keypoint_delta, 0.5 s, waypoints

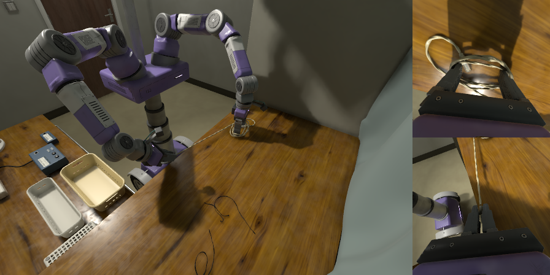R -138 536 495, 52 70 49, 68 0 -73, 11. L 161 565 704, -1 100 0, -40 -1 -92, 83. Camera 579, 0 66 75, 100 0 0

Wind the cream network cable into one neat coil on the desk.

R505500504508500490493500506 L504502504460501531546498474
